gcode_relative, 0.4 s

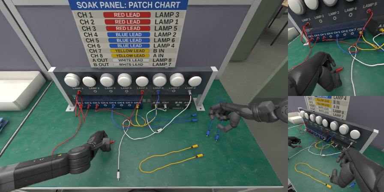R 346 -276 1028, -20 47 -86, 95 31 -6, 13, tips 17 27 106, 17 67 108, 6 43 74, -10 40 66, -21 39 60. L 355 178 831, 16 -37 -91, -92 -39 0, 12, tips 18 -28 106, 18 -66 107, 7 -44 74, -10 -40 66, -22 -39 59. Base. Head 0 47. Camera 69 -1 1485, 68 0 -73, 0 -100 0

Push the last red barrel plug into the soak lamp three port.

T1 G91 G1 X0.0 Y0.0 Z0.0 A0.0 B0.0 C0.0 S13.2
T2 G91 G1 X10.3 Y3.6 Z-31.2 A0.0 B0.4 C-0.5 S12.3
